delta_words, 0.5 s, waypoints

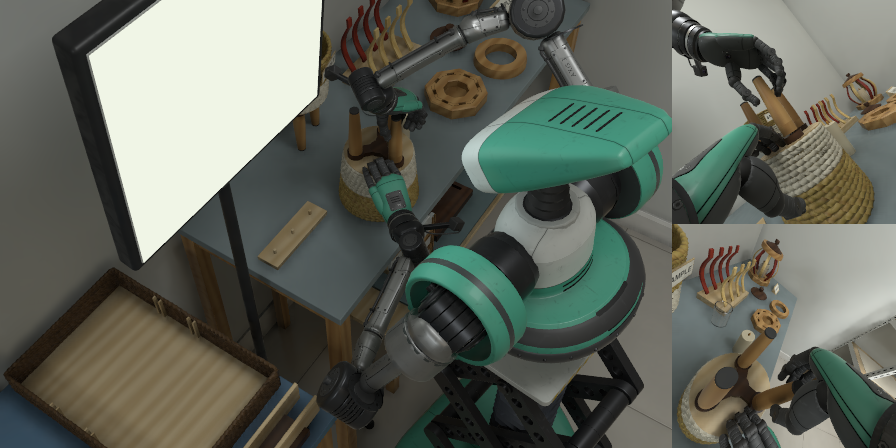R 70 1263 1250, 1 100 -1, 64 0 76, 35, tips 14 22 124, 22 72 125, 3 73 125, -12 71 121, -28 74 109. L 55 1391 1205, -17 65 74, 23 76 -61, 77, tips 15 0 124, 21 -93 125, 4 -93 125, -12 -94 121, -28 -95 107. Base. Camera 1506, -3 78 62, 100 4 0

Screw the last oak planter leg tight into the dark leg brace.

R left 1 near 1 tipnear 1 ccw 60 open 2t501498500i499500500m501500500r500501500l500502500 L left 2 down 6 tipnear 1 tipright 1 close 15t500500501i501501501m499513499r500501500 B500500500
